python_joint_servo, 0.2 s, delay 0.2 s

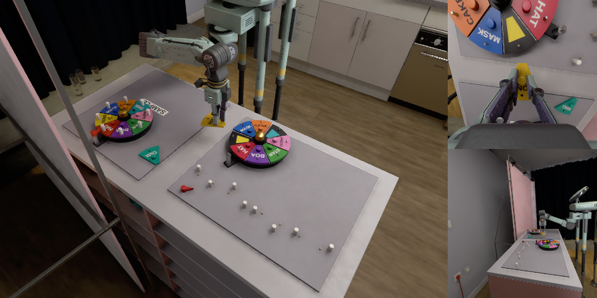R joints 21 109 -72 104 113 -102 -10, 593 261 130, 0 -1 -100, 99 15 0, 15. Torso joints 600. Base. Camera 1250 801 855, -54 -43 -72, -61 79 -1
arm.servo_j([0.359, 1.909, -1.257, 1.811, 1.980, -1.782, -0.167])
arm.gripper.move(0.015)
torso.move(0.600)
base.move(0.000, 0.000, 0.000)

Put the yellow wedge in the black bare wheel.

arm.servo_j([0.128, 1.891, -1.303, 1.729, 1.934, -1.771, -0.337])
arm.gripper.move(0.001)
